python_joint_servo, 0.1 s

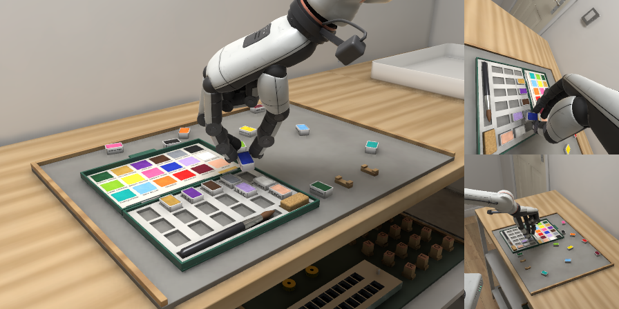R joints -36 -12 127 18 32 -67, 430 328 77, 25 -5 -97, 32 95 3, 13, tips 21 48 176, 34 84 178, 9 82 177, -15 59 84, -31 58 76. Torso joints 324. Base. Camera -175 458 339, 90 -17 -41, -19 -98 -1
arm.servo_j([-0.629, -0.217, 2.222, 0.308, 0.560, -1.172])
arm.gripper.move(0.013)
arm.move_thumb(0.021, 0.048, 0.176)
arm.move_index(0.034, 0.084, 0.178)
arm.move_middle(0.009, 0.082, 0.177)
arm.move_ring(-0.015, 0.059, 0.084)
arm.move_little(-0.031, 0.058, 0.076)
torso.move(0.324)
base.move(0.000, 0.000, 0.000)

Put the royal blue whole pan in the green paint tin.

arm.servo_j([-0.631, -0.213, 2.232, 0.495, 0.615, -1.514])
arm.gripper.move(0.000)
arm.move_thumb(0.022, 0.052, 0.175)
arm.move_index(0.034, 0.080, 0.177)
arm.move_ring(-0.015, 0.060, 0.084)
arm.move_little(-0.030, 0.058, 0.077)
